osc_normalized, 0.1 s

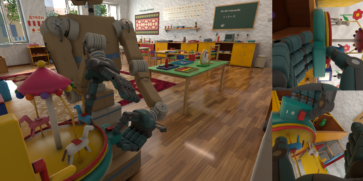R 554 -268 872, 61 -25 -76, 75 49 44, 156, tips 0 -96 181, 43 93 184, 14 93 184, -14 93 184, -43 93 184. L 578 -244 734, 6 -100 -1, 0 -1 100, 30, tips 0 33 180, 43 -23 184, 14 -23 184, -14 -23 184, -43 -23 184. Camera 1003 -554 1107, -68 65 -34, 69 72 -2

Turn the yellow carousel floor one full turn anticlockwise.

[0.119, 0.032, -0.003, -0.010, 0.004, 0.022, -1.00, 0.000, 0.000, 0.000, 0.000, 0.000, 0.000, 0.000, 0.000, 0.000, 0.000, 0.000, 0.000, 0.000, 0.000, 0.000, 0.000, 0.000, 0.000, 0.000, 0.000, 0.000, 0.80, 0.000, 0.000, 0.000, 0.000, 0.000, 0.000, 0.000, 0.000, 0.000, 0.000, 0.000, 0.000, 0.000, 0.000, 0.000]
